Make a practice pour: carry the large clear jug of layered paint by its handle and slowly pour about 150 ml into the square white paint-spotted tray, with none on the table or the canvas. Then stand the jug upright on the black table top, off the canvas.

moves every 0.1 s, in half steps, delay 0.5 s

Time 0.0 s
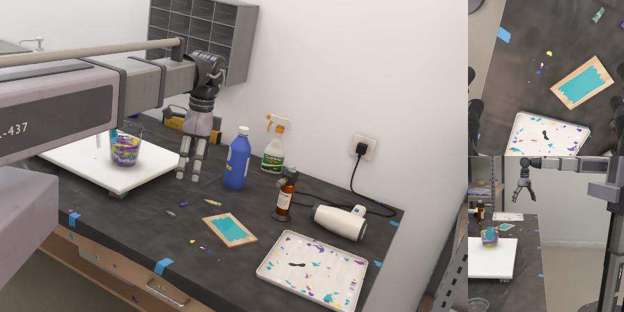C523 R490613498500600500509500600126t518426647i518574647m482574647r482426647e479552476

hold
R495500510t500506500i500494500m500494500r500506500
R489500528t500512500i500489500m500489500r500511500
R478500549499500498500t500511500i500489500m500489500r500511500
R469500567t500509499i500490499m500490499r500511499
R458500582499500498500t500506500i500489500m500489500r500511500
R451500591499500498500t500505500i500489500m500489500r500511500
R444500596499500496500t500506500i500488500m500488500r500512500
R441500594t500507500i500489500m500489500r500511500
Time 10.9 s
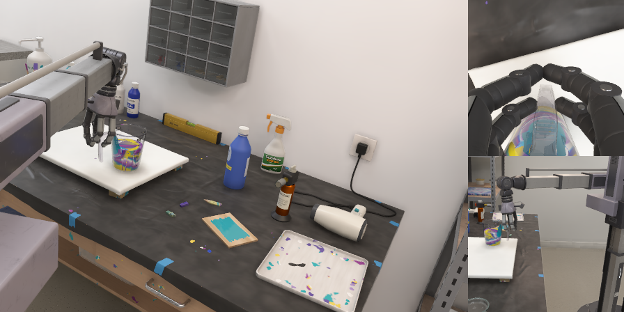C523 R415634558490599488423500564000t518491646i518504646m482516646r482484646e421573540

R516500492500484500500
R509500497
hold
hold
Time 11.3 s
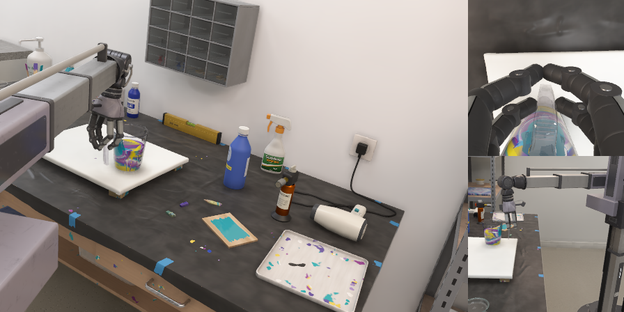C523 R420634554492599487412499548000t518491646i518504646m482516646r482484646e423573538

hold
Rt500499499i500499499m500497499r500503499
R500500500500498500500t500489500i500512501m500505500r500495500
Rt500479500i500525501m500514500r500487500
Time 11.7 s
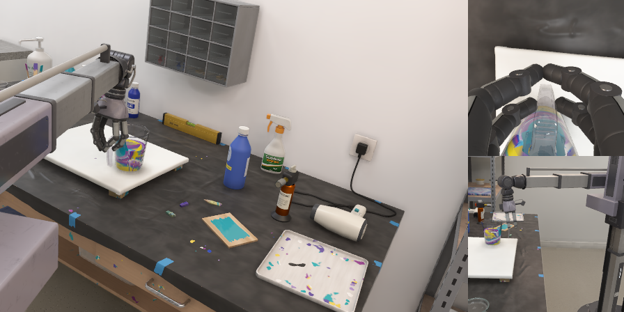C523 R423634553494599486408500539000t518491646i518504646m482515646r482484646e426573537

Rt500477500i500528500m500517500r500484500
hold
Rt500493500r500493500
Ri500504500
Rt500501500i500501500
Rt500501500
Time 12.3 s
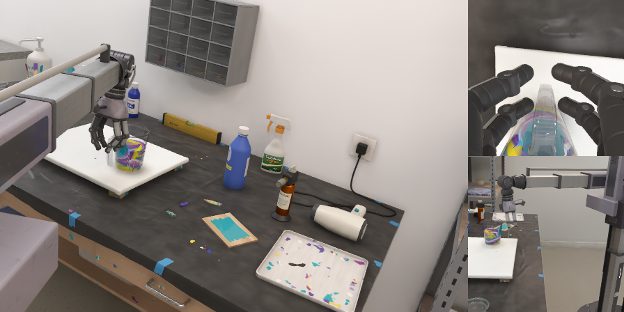C523 R423634553494599486408500539034t518473647i518523647m482526646r482474647e426573537

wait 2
R501502502506502498500
R502504506512502493500
R503504507520504490500
R505504509526506488500
R506500511529508487500
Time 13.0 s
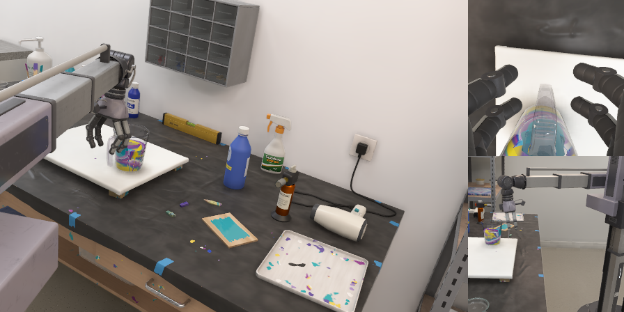C523 R423634553494599486408500539050t518467646i518533646m482533646r482467647e425573537

R506496511529508487500
R506492511529506485500
R506490511529506485500
R504486511527506486500
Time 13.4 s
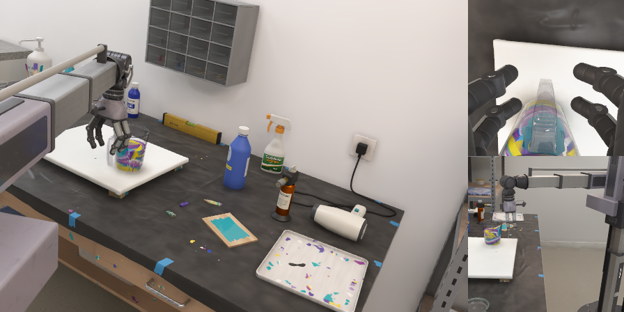C523 R424634554498600496409500541050t518467646i518533646m482533646r482467647e423573530

R503486509524506489500
R505488507518504491500
R504490505514504493500
hold
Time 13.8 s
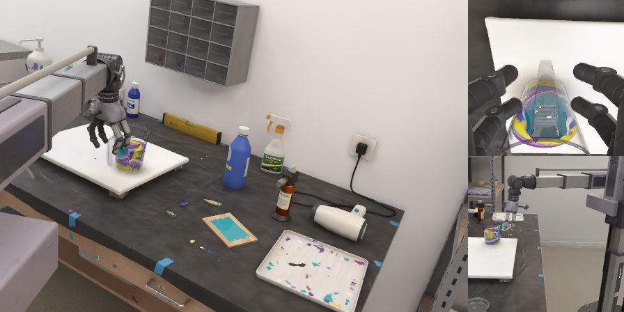C523 R425633557508598516411500545050t518467646i518533646m482533646r482467647e419573521

R500498500
hold
hold
Rt500504500i500495500m500496500r500505500
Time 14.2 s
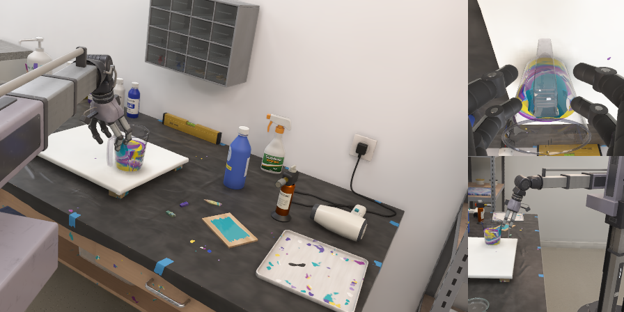C523 R426631559516594530412499548050t518467646i518533646m482533646r482467647e416573516

hold
Rt500505500i500495500m500495500r500505500
Rt500505500i500495500m500496500r500505500
Ri500495500m500495500r500505500
Rt500504500i500495500m500496500r500505500
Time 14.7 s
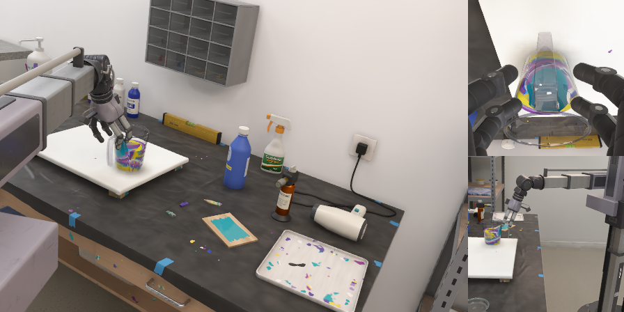C523 R427630560518593532413499549049t518468646i518533646m482533646r482467647e415573515

Rt500504500i500495500m500496500r500505500
Rt500504500i500495500m500496500r500505500
Rt500504500i500495500m500496500r500505500
Rt500504500i500495500m500496500r500505500
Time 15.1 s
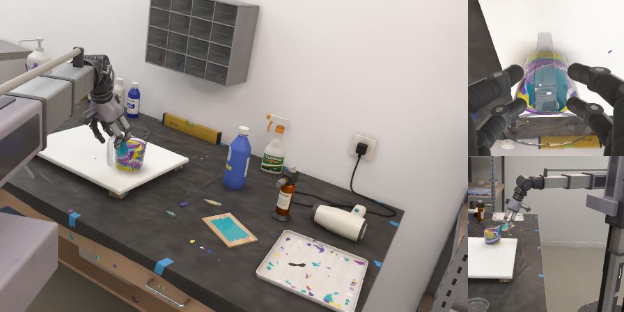C523 R427630560518593532413499549036t518474646i518526646m482527646r482474647e415573515

Rt500504500i500495500m500496500r500505500
Rt500504500i500495500m500496500r500501500
Rt500504500i500499500m500501500r500500499
Rt500504500i500501500m500501500r500500499
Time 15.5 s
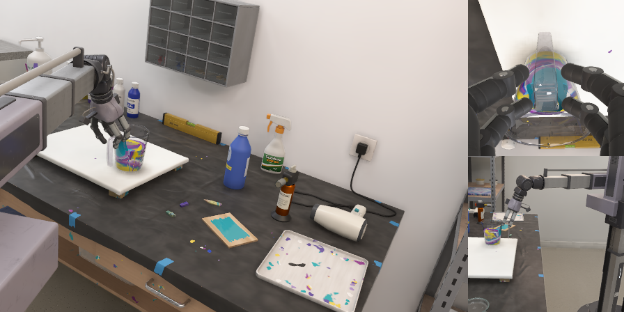C523 R427630560518593532413499549027t518478646i518521646m482523646r482479647e415573515

Rt500504499i500492497m500492498r500509497
Rt500515493i500474488m500475490r500526489
Rt500525486i500460477m500461479r500539479
Rt500528483i500458473m500458475r500542474
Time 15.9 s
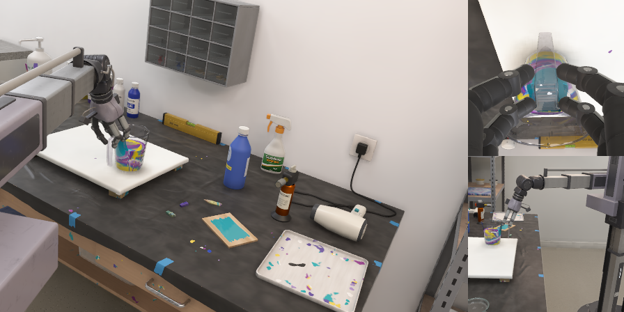C523 R427630559518593532413499549018t518483647i518517647m482521647r482480647e415573515

Rm500459475
Rt500527484
hold
hold
R500494500
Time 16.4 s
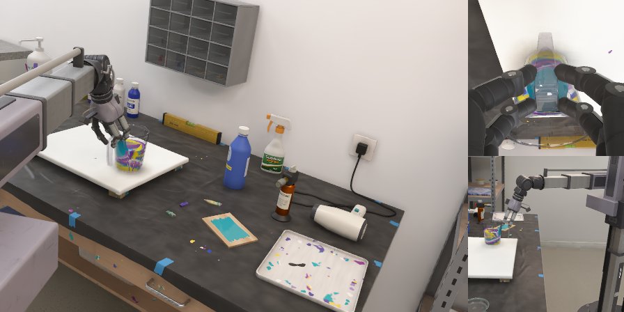C523 R427630560518593533413499549013t518486645i518515646m482518646r482483646e415573515

R500482500e498482501
R500464500e497466499
R499452498e497456497
R499448498e499452496
R499454498e497462493
R500472500503500497500e498478494
Re498496494
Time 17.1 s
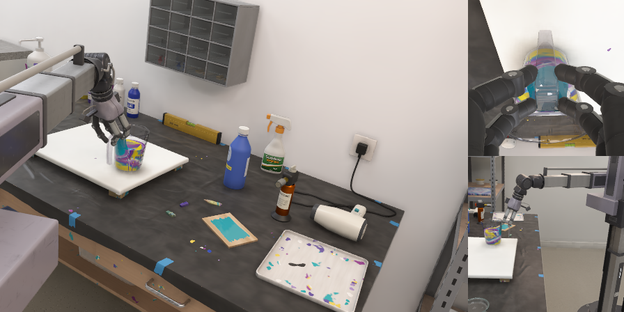C523 R427627560517593532413499549013t518486645i518515646m482518646r482483646e416569515

hold
R499498498504500499500
hold
hold
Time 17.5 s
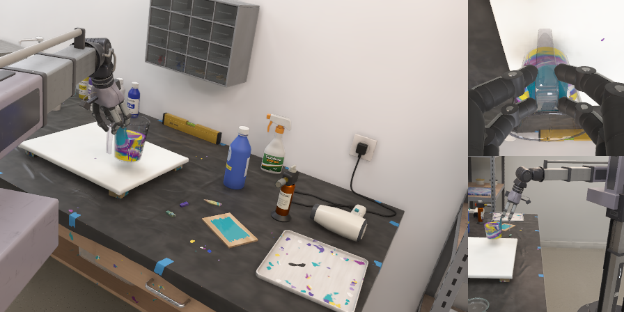C523 R426619560517593531413500549013t518486645i518515646m482518646r482483646e416562515

R505498492504502499500t500526486i500460475m500459474r500541474
R513496482504506499500
R521496471504512499500
R530496459504516499500i500459474
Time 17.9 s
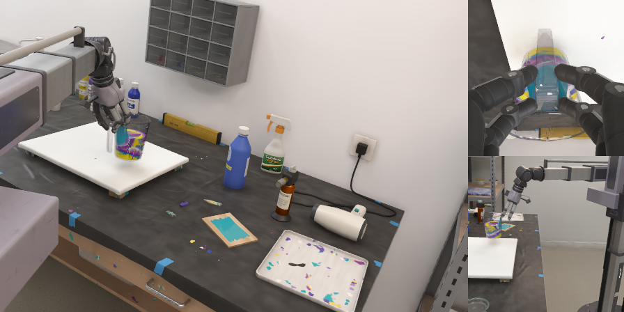C523 R427618560518593532413500549013t518486645i518515646m482518646r482483646e415561515

R539496449505520496500
R546494440505524496500
R554494433505528496500
R560494431505532496500
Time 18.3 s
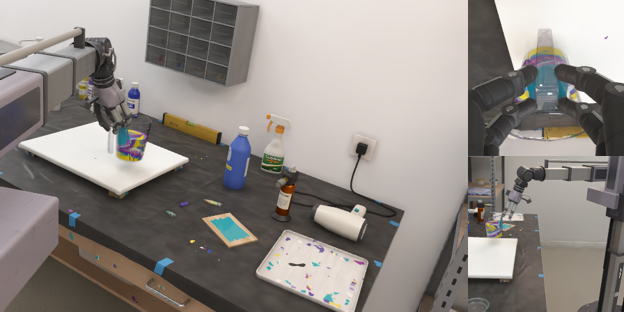C523 R429618557519593532415499553013t519486645i518515646m482518646r482483646e417561512

R566496431503534497500
R567496434503534497500
R569496438501534497500
R572498441501534497500
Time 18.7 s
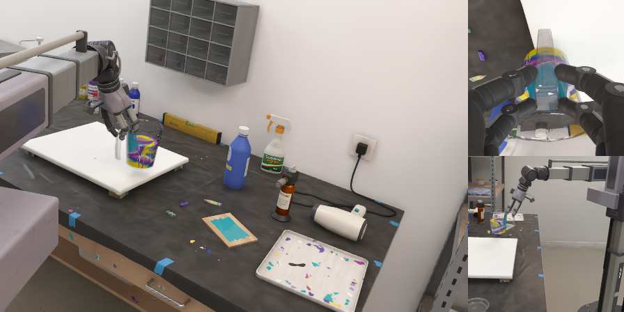C523 R437618547524592530423499564013t519486645i518515646m482518646r482483646e420561504

R572496448501534497500
R573496449501534497500i500460475r500541473
R576496452501534497500
R579496456501534497500
